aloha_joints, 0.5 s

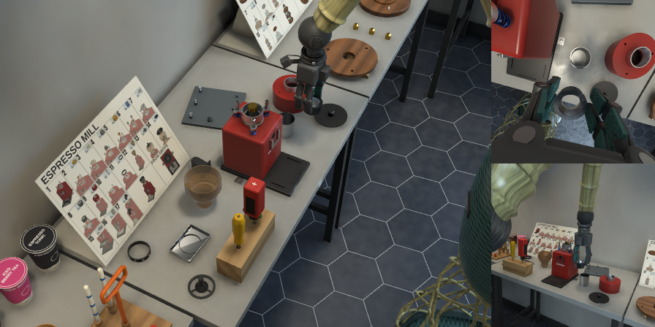R joints 150 23 -6 120 -35 -30 28, 609 -393 172, 1 0 -100, -26 -97 0, 55. Torso joints 643. Base. Camera 485 972 1452, 14 -64 -75, -98 -21 0
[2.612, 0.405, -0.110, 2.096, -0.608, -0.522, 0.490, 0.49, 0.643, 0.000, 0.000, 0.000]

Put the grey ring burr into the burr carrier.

[2.678, 0.374, 0.021, 1.965, -0.519, -0.755, 0.489, 0.44, 0.642, 0.000, 0.000, 0.000]
